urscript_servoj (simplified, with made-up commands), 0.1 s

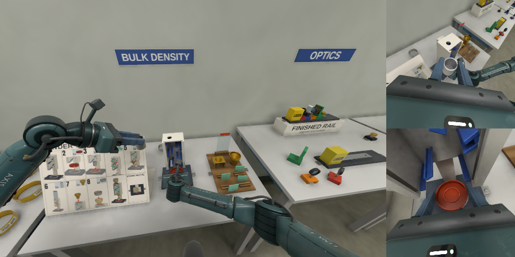R joints 45 0 -81 70 -10 -63 -101, 558 89 48, 82 11 -57, 14 -99 1, 73. L joints 29 54 -11 126 -102 68 -4, 470 192 336, 57 -62 -53, -73 -68 0, 31. Torso joints 378. Base. Camera 119 0 607, 84 0 -54, 0 -100 0
right: servoj([0.7919, -0.0080, -1.4092, 1.2243, -0.1693, -1.1005, -1.7681])
right: rq_move(85)
left: servoj([0.4985, 0.9374, -0.1872, 2.1918, -1.7862, 1.1800, -0.0616])
left: rq_move(184)
set_torso([0.378])
set_base([0.000, 0.000, 0.0000])

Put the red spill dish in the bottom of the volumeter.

right: servoj([0.7902, -0.0082, -1.4087, 1.2174, -0.1720, -1.0912, -1.7632])
right: rq_move(98)
left: rq_move(196)
